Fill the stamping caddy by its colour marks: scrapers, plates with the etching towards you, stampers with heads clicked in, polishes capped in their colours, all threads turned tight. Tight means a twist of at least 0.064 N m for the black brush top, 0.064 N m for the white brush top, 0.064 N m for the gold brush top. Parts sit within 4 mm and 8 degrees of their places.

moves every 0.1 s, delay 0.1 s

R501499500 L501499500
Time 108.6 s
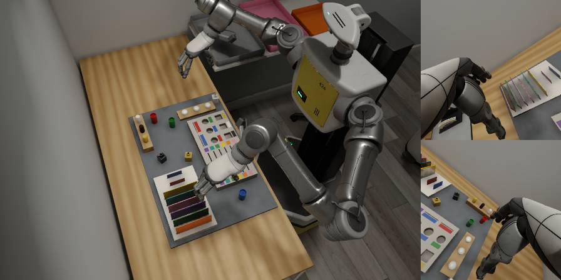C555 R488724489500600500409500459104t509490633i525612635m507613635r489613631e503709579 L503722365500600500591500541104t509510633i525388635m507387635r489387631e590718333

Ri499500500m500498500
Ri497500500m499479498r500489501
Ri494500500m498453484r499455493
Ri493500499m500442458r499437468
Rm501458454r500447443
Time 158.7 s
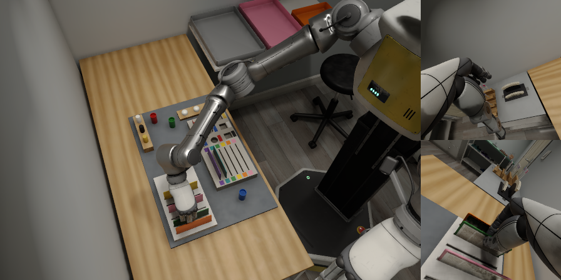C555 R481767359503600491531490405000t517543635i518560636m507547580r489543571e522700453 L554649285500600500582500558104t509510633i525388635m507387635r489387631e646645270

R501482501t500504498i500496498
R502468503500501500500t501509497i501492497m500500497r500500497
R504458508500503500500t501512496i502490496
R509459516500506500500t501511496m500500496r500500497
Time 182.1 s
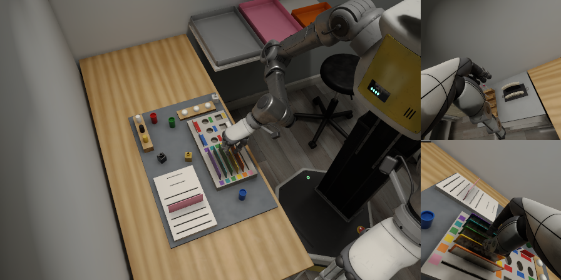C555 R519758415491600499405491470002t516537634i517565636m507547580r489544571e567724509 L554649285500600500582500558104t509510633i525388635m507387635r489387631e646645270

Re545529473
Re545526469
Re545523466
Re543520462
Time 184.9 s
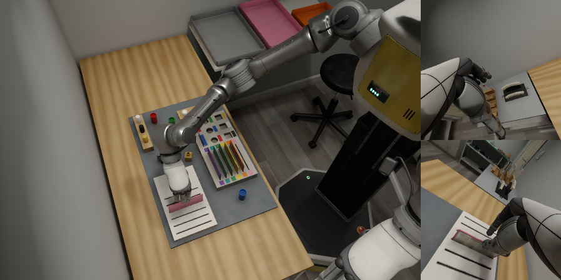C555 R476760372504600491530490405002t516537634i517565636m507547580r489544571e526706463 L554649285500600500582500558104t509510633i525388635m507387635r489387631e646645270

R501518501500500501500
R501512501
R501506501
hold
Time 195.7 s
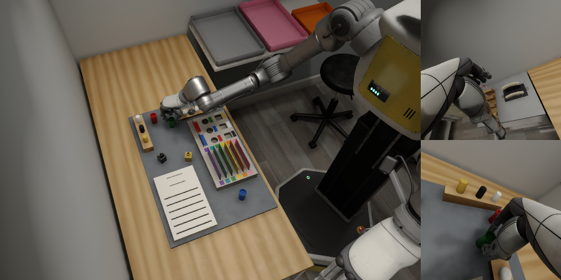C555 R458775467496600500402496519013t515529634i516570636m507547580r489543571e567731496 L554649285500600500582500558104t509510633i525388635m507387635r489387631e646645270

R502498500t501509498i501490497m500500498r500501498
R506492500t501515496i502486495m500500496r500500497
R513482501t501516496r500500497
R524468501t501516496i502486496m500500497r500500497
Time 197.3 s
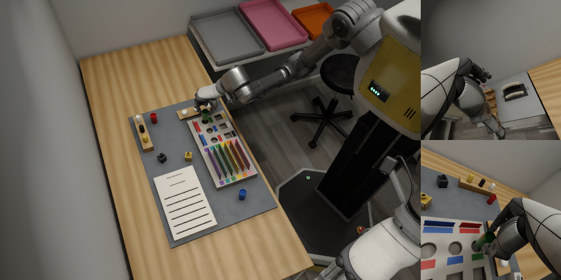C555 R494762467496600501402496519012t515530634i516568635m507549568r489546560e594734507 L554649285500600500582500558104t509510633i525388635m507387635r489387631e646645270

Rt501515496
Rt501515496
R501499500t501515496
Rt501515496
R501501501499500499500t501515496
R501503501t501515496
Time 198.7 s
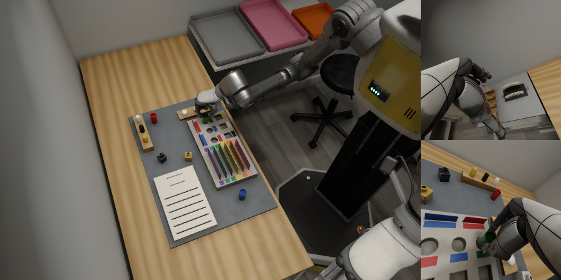C555 R494769467498600499402498519012t515530634i516568635m507549567r489546560e596735506 L554649285500600500582500558104t509510633i525388635m507387635r489387631e646645270

Rt501515496
Rt501515496
R501500500t501511497i502489497
R501503500t500504499i500496499
R501506500t500499500i500501500
R501507500
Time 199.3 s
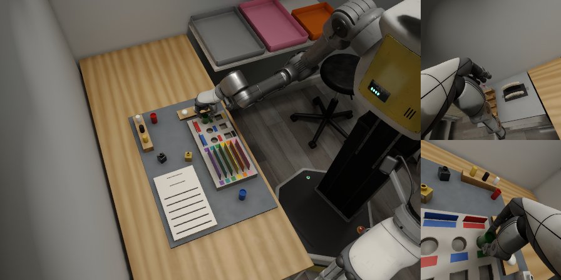C555 R494770467498600499402498519013t515529634i516568636m507549567r489546560e596735506 L554649285500600500582500558104t509510633i525388635m507387635r489387631e646645270

R501505500i500501500
R501502501t500499500
Rt500497500i500503500
R501496501t499493500i500508500m500499503r500499503
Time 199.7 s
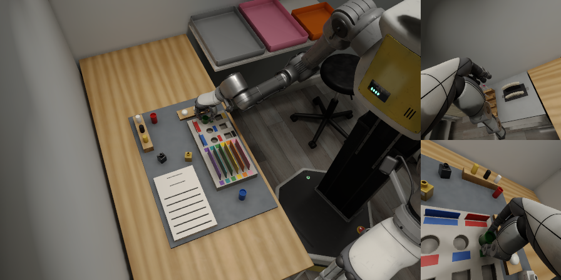C555 R494772467498600499402498519015t515528634i516570636m507549567r489546560e597735505 L554649285500600500582500558104t509510633i525388635m507387635r489387631e646645270

R501492500t499492500i500511500m500499505r500499506
R501485500t499493500m499499506r500499507e492497504
R501478499t500497500m499500507r500499506
R504476492500497500500m499500507r500499505
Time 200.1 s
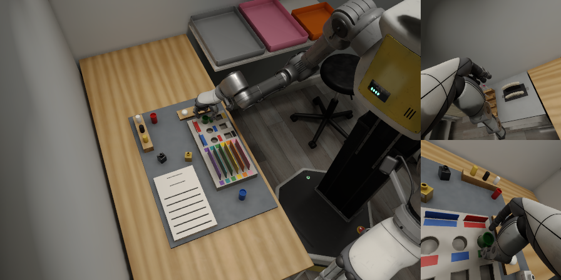C555 R494769467498600499402498519028t514520634i516580636m507547572r489545565e596735506 L554649285500600500582500558104t509510633i525388635m507387635r489387631e646645270

R508478482500495500500m500500506r500499504
R515485467500491500500m500500502
R521493453500488500500m500500501
R524498445500485500500m500500501
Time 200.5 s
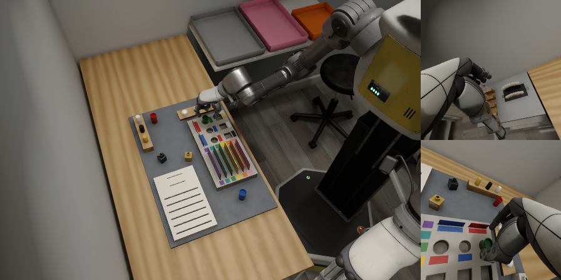C555 R497761459498600499401498512029t513519634i516582636m507547579r489544571e593735505 L554649285500600500582500558104t509510633i525388635m507387635r489387631e646645270

R526500441500484500500e494506483
R526499439500484500500e492506481
R527499439500484500500e491507477
R527500439499483500500
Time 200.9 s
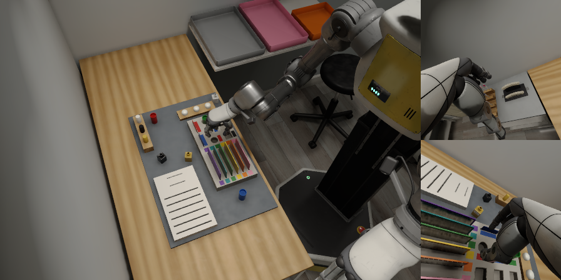C555 R507760435497600500401497489029t513519634i516582636m507547580r489544571e592738498 L554649285500600500582500558104t509510633i525388635m507387635r489387631e646645270

R527500439499483500500
R527500438499483500500
R526499439499484500500
R525499442499484500500e486504469
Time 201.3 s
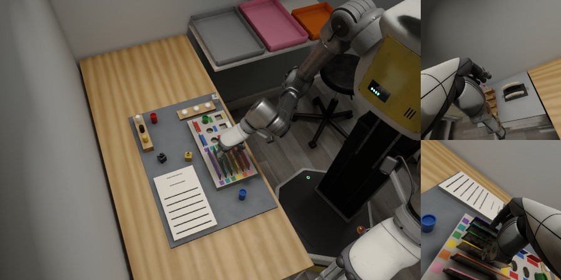C555 R517760408497600499406497466029t513519634i516582636m507547580r489544571e588741486 L554649285500600500582500558104t509510633i525388635m507387635r489387631e646645270

R523500447499485500500e485502471
R518501459499488499500e489501476
R513504472499492499500e494500483
R507512486
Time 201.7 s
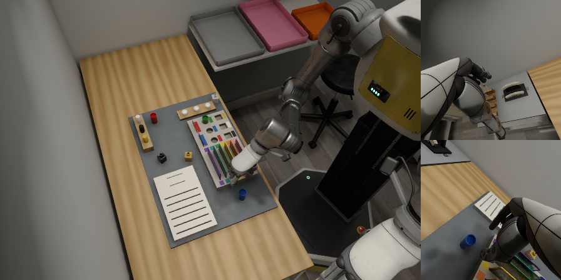C555 R526761385497600499415497447029t513519634i516582636m507547580r489544571e583742475 L554649285500600500582500558104t509510633i525388635m507387635r489387631e646645270

R503518496
R501518501
R500513502
R500507502
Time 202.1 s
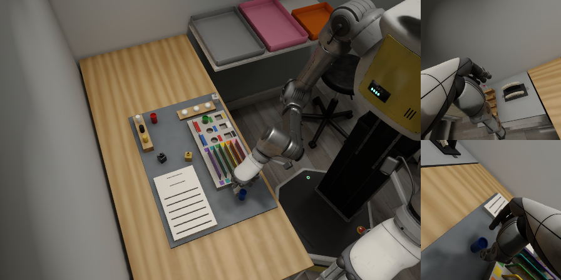C555 R528767381497600498417497444029t513519634i516582636m507547580r489544571e585743474 L555649285500600500582500558104t509510633i525388635m507387635r489387631e646645270

hold
hold
hold
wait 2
R499500502
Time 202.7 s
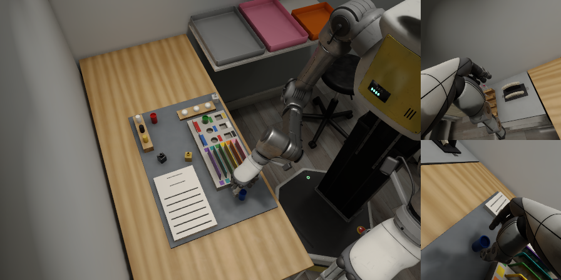C555 R528769381497600498417497444029t513519634i516582636m507547580r489544571e586743474 L554649285500600500582500558104t509510633i525388635m507387635r489387631e646645270

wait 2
R501499501
hold
R501500501t500502500i500497500
R501504501500499500500t501505500i500494500
R502509501501499501500t501505500i500494500
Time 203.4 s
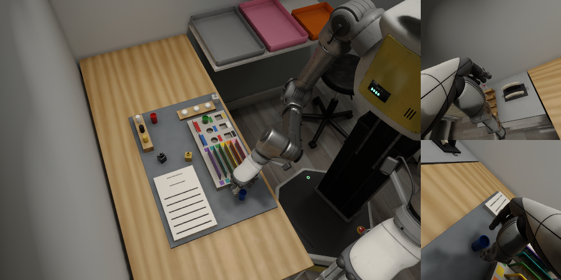C555 R528769382497600498417497444028t513519634i516581636m507547580r489544571e586743475 L554649285500600500582500558104t509510633i525388635m507387635r489387631e646645270

R501511501t501505500i500493500
R501511501500500500500t501504500i500493500
R501508501t501504500i500493500
R500505501t501504500i500493500
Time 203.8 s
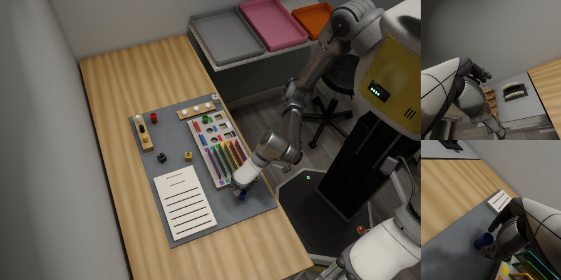C555 R528773382497600499418497443018t514525634i517573636m507547580r489544571e587743475 L554649285500600500582500558104t509510633i525388635m507387635r489387631e646645270

Rt501505500i500493500
R500500501t500501500i500497499
Rt500505499i501492498m500500499r500500499
R501499501t501511497i502487496m500500496r500500497
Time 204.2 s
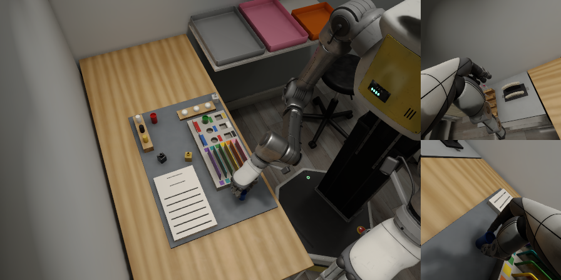C555 R528775382497600499418497443014t515528635i516569637m507547580r489544571e587743475 L554649285500600500582500558104t509510633i525388635m507387635r489387631e646645270

R500492502t501516496i502485495
R499482504500501500500t501516496m500500497r500500497
R496468510500503500500t501517496i502485495m500500497r500500497
R493457518500506500500t501517496m500500497r500500497e489497500
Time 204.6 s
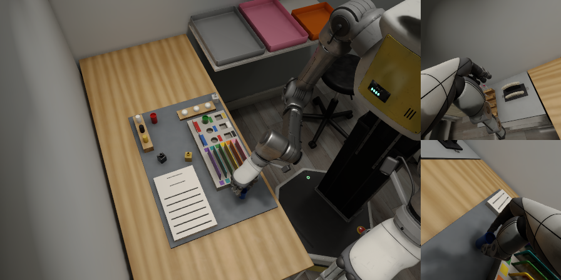C555 R528772382497600499417497444012t515528634i517566636m507547577r489544568e586743475 L554649285500600500582500558104t509510633i525388635m507387635r489387631e646645270

R488454530500509500500t501516496m500500497r500500497e488497504
R484458540500512500500t501516496m500500497r500501497e492497508
R480472551500515500500t501516496m500500497r500501497e498497515
R476486558501518500500t501516496m500500497r500501497e503497521
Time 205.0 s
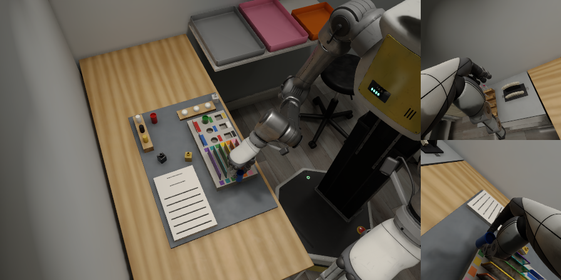C555 R523754394497600498411496455013t515528634i517566636m507548573r489544564e583742477 L554649285500600500582500558104t509510633i525388635m507387635r489387631e646645270

R474495562501519500500t501516496m500500497e507497524
R474498563500520500500t501516496m500500497r500501498e508496524
R474499563500520500500t501516496m500501497
R475500563501519500500t501516496r499501499
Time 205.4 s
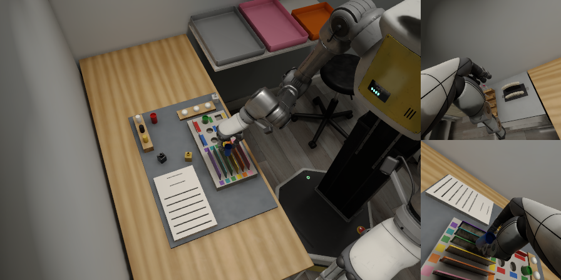C555 R513750419497600499402497480013t515528634i517566636m507548569r489545561e587740488 L554649285500600500582500558104t509510633i525388635m507387635r489387631e646645270

R476500560501519501500t501516496
R477501555501518501500t501516496
R481505546501515500500t501516496e501496513
R486509536501511500500t501516496
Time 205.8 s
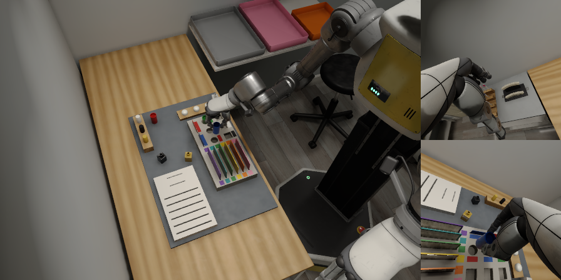C555 R503750444497600499400497507013t515528634i517566636m507549567r488546560e590738495 L554649285500600500582500558104t509510633i525388635m507387635r489387631e646645270

R491516524501507501500t501516496
R495522515501504501500t501516496
R499523507t501516496
R500520502t501516496
